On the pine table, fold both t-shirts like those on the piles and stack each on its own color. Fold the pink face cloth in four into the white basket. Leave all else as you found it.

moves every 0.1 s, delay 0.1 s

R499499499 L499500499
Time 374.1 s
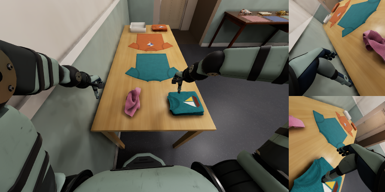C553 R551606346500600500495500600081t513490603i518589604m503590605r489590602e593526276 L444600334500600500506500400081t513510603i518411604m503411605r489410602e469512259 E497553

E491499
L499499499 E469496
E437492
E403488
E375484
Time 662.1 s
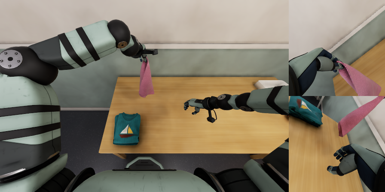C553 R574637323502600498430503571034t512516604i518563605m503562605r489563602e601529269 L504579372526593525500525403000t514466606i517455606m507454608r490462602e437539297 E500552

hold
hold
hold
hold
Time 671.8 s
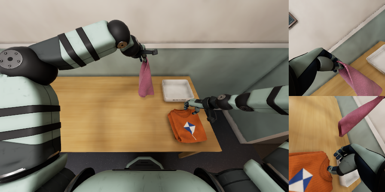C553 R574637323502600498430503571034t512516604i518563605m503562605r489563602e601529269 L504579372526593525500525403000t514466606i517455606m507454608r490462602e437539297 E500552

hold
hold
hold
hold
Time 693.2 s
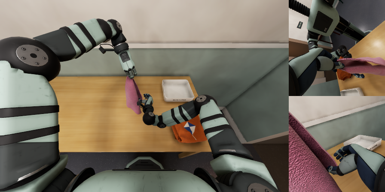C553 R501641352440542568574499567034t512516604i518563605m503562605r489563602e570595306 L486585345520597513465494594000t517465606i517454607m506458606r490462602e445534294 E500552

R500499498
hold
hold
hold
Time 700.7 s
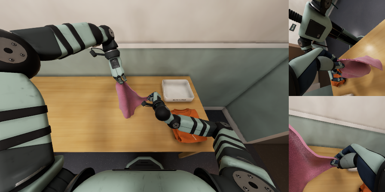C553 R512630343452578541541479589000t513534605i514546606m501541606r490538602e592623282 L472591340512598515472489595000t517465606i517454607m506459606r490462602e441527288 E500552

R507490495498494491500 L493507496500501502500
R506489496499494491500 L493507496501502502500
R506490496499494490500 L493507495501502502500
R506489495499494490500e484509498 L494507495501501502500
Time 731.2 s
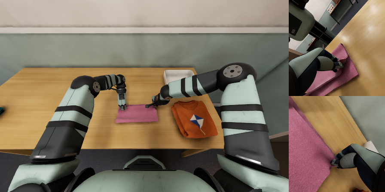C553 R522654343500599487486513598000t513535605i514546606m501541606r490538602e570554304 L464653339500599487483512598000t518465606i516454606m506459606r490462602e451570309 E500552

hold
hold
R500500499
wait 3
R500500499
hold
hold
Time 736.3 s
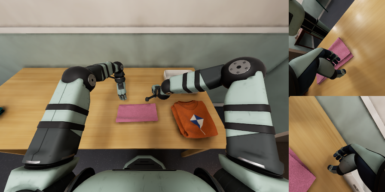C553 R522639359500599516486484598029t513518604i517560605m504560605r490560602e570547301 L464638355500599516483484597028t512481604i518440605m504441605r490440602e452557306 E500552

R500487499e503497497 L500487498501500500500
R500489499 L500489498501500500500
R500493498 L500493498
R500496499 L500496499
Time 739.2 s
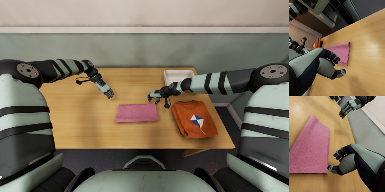C553 R519640341496600502409495541030t513518604i517561605m504561605r490561602e587549296 L440628346500600507416496554028t512481604i518440605m504441605r490440602e421546295 E500552

R499507491500488499500 L487499493498485500500
R499507491500488499500 L487499492499485500500
R500508491500488499500 L487499491499484500500
R500509491500488499500 L487499491498485499500
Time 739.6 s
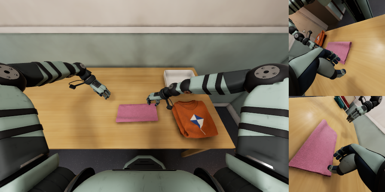C553 R518643338497600502404497527030t513518604i517561605m504561605r490561602e586550297 L436628344499600506407497537028t512481604i518440605m504441605r490440602e414544290 E500552

R500509491499488499500 L487499491498485499500
R500510491499488499500 L486499491498485499500e481501486
R500510491500488499500 L487499491498485500500e481502485
R499510492500488499500 L488498491498486500500e484501486
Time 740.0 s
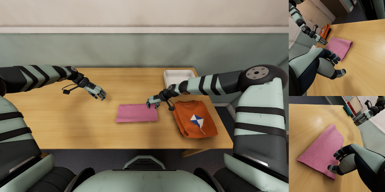C553 R518648334498600501400498508030t513518604i517561605m504561605r490561602e584552299 L430628340499600502401499514028t512481604i518440605m504441605r490440602e406544283 E500552

R500510493500489499500 L489499491499487500500e488500487
R501507494500492499500 L491499493499490500500
R501504496500495499500 L494499495499493500500
hold
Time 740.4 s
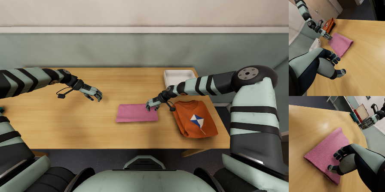C553 R518650333500600500400500497030t513518604i517561605m504561605r490561602e581553301 L426627338500600500400500501028t512481604i518440605m504441605r490440602e402543279 E500552

R501501498500499500500 L500499499500499500500
hold
hold
R500499499
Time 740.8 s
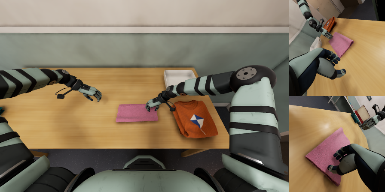C553 R518651332500600500400500497030t513518604i517561605m504561605r490561602e581554301 L426628338500600500400500501028t512481604i518440605m504441605r490440602e402543278 E500552

hold
hold
L502499499
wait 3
R501502499
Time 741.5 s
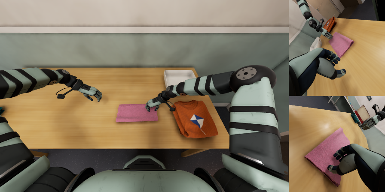C553 R518651332500600500400500497030t513518604i517561605m504561605r490561602e581554301 L426628338500600500400500501028t512481604i518440605m504441605r490440602e402543278 E500552

R501506499
R501509500
R501510500
R501510500
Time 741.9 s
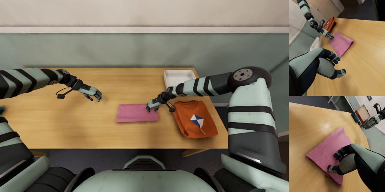C553 R518654333500600500400500497030t513518604i517561605m504561605r490561602e581556302 L426628338500600500400500501028t512481604i518440605m504441605r490440602e402543278 E500552

R501510499
R501508499
R502507499
R502505499
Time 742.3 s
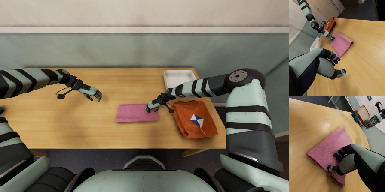C553 R518656333499600501400499497030t513518604i517560605m504560605r490561602e580558303 L426627338500600500400500501028t512481604i518440605m504441605r490440602e402543279 E500552

R502504499
R502504499
Rm499501501
R502503499
Rt500500501
R502503499
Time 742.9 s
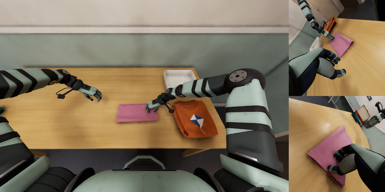C553 R518656333500600500400500497030t513518605i518560605m503560605r490561602e580557303 L426628338500600500400500501028t512481604i518440605m504441605r490440602e402543279 E500552

hold
Ri501501501
Rm500502501
hold
Rt500505500i500497500m500497500r500497500
Rt500507500i500493500m500495500r500496500
Rm500495500
R502503498t500507499i500493499m500495500r500496500
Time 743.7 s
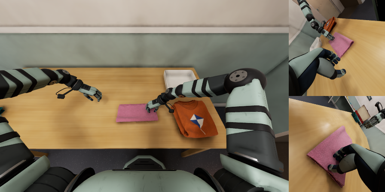C553 R518656333499600500400499497022t513522605i518556606m503557605r490558602e580557303 L426628338500600500400500501028t512481604i518440605m504441605r490440602e402543279 E500552

Rt500507499i500492499m500495500r500496500 L501499499
Rt500507499m500495500r500496500
Ri500494500m500494500r500496500
Rt500501500i500493500m500494500r500496500
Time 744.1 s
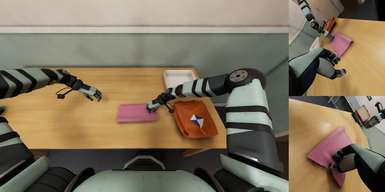C553 R518656333499600500400499497014t512525605i518552606m503552606r490553602e580557303 L426627338500600500400500501028t512481604i518440605m504441605r490440602e402543279 E500552

Ri500492499m500494499r500496500
Ri500491499m500493499r500496500
Ri500490498m500493499r500496500
Ri499491498r500496500 L501499499
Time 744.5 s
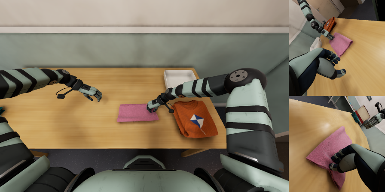C553 R518656333499600500400499497010t512524605i518546607m503546606r490548602e580557303 L426627338500600500400500501028t512481604i518440605m504441605r490440602e402543279 E500552

Ri499492497m500494499r500496500
Rm500494499r500496500
R503504499m500494499r500495500
Rt501508498i500498499m501498499r500494500
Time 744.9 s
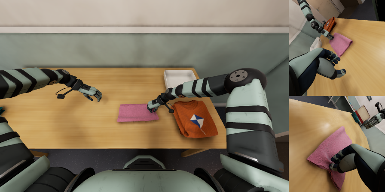C553 R518656333499600500400499497005t512523605i518541605m503542606r490543602e580557303 L426627338500600500400500501028t512481604i518440605m504441605r490440602e402543279 E500552

Rt502517496i499494498m501497498r500494500
Rt503524492i499489496m501495497r500496500
Rt503525491i498488495m501493496
Rt503525491i497487494m501491496
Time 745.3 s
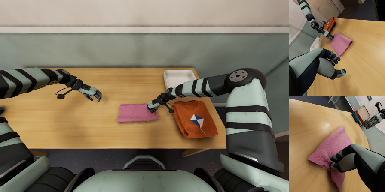C553 R518656333499600501400499497000t512528604i521538604m504543606r489539603e580557303 L426627338500600500400500501028t512481604i518440605m504441605r490440602e402543279 E500552

R503503499i495491495
Ri495490495
Rt504523491i497488494
R502504499i498486494
hold
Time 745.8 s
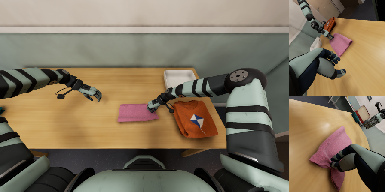C553 R518656333499600500400499497000t511529604i518540605m505543606r489538602e580557303 L426627338500600500400500501028t512481604i518440605m504441605r490440602e402543279 E500552

hold
Rm499490496
R503503498
hold
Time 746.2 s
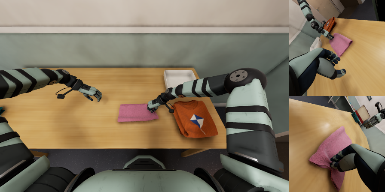C553 R518655333499600500400499497000t510529605i519539605m503542606r489538602e580557303 L426627338500600500400500501028t512481604i518440605m504441605r490440602e402543279 E500552

Rt505524490
R503504499t505525490
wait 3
R502502499
R502500499
R502497499
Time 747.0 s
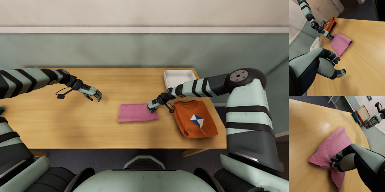C553 R518655333500600500400500497000t510529605i519539605m502542606r489538602e580557302 L426627338500600500400500501028t512481604i518440605m504441605r490440602e402543279 E500552

R501494499
R500491499500500499500m503490495
R499489498
R498488498
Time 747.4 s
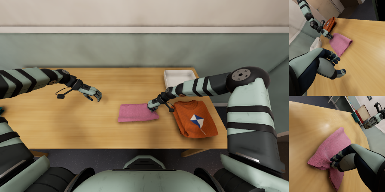C553 R518652332501600500400501497000t511529605i519540605m502542607r489538602e580554301 L426627338500600500400500501028t512481604i518440605m504441605r490440602e402543278 E500552

R497489499
R496490499
R495490498
R495491498
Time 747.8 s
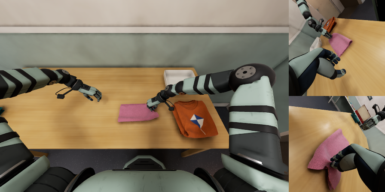C553 R516648332501600500400501497000t511529605i519540605m502542607r489538602e579551300 L426627338500600500400500501028t512481604i518440605m504441605r490440602e402543278 E500552

R495492498
R496494499
R498495499
hold
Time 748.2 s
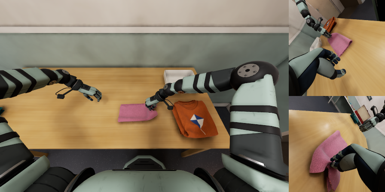C553 R514645332501600500400501497000t511529605i519540605m502542607r489538602e579550300 L426627338500600500400500501028t512481604i518440605m504441605r490440602e402543278 E500552

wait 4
R501500499
hold
R501500499
hold
hold
R502500499
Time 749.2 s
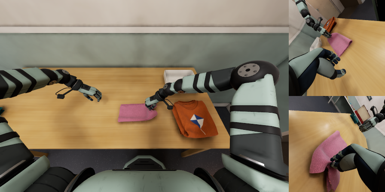C553 R514645332501600500400501497000t511529605i519540605m502542607r489538602e579550300 L426627338500600500400500501028t512481604i518440605m504441605r490440602e402543278 E500552

R503502499
R505503499
R507504499499500500500
R508505500
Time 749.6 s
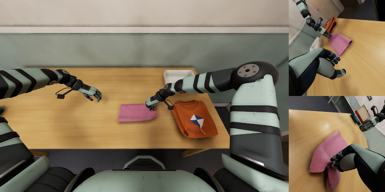C553 R516647332501600499400501497000t511529605i519540605m502542607r489538602e579551300 L426627338500600500400500501028t512481604i518440605m504441605r490440602e402543278 E500552

R508506500500500501500
R508506499
R509506499
R509506499
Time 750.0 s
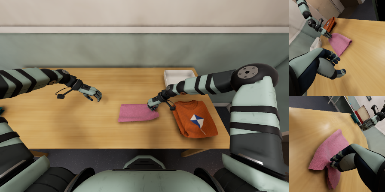C553 R519649332500600500400500497000t511529605i519540605m502542607r489538602e581552300 L426627338500600500400500501028t512481604i518440605m504441605r490440602e402543278 E500552

R508507499
R508507499
R508506499
R508505499
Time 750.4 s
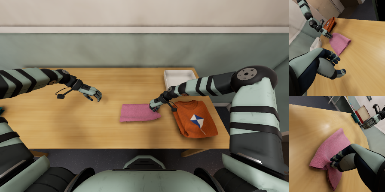C553 R522652332500600500400500497000t511529605i519540605m502542607r489538602e582554300 L426627338500600500400500501028t512481604i518440605m504441605r490440602e402543278 E500552

R507505499
R505505499
R504504499
hold
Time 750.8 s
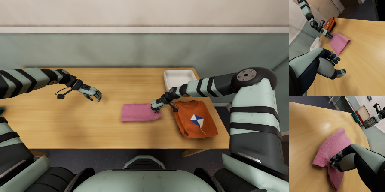C553 R524654332500600500400500496000t511529605i519540605m502542607r489538602e583555301 L426627338500600500400500501028t512481604i518440605m504441605r490440602e402543279 E500552

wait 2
R501500499500500500500
hold
R501500499
hold
